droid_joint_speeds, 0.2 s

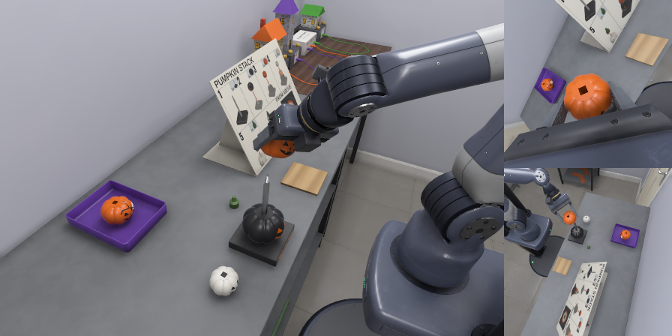R joints -27 -3 109 -37 55 -87, 422 59 260, 56 -27 -78, -68 -68 -26, 72. Torso joints 487. Base. Camera 259 574 630, 30 -72 -63, -91 -41 3

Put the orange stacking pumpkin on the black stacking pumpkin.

[-0.15, -0.04, 0.16, -0.30, -0.27, -0.33, 0.46, 0.000, 0.000, 0.000, 0.00]
